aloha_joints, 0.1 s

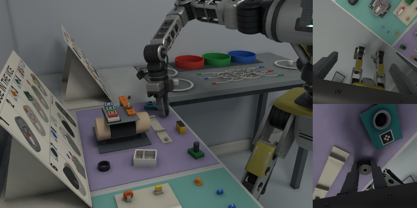R joints 74 99 -101 120 -91 66 -92, 255 -400 17, -6 16 -98, -93 -36 0, 25. L joints 142 32 -109 93 -47 98 -122, 382 130 391, 0 0 -100, 0 -100 0, 110. Torso joints 339. Base. Camera 888 267 454, -61 -68 -41, -74 67 -1
[2.472, 0.550, -1.900, 1.629, -0.815, 1.719, -2.134, 1.00, 1.288, 1.733, -1.761, 2.099, -1.587, 1.148, -1.614, 0.23, 0.339, 0.000, 0.000, 0.000]

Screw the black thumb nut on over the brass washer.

[2.472, 0.551, -1.900, 1.630, -0.815, 1.719, -2.134, 1.00, 1.296, 1.736, -1.745, 2.105, -1.578, 1.170, -1.619, 0.00, 0.339, 0.000, 0.000, 0.000]
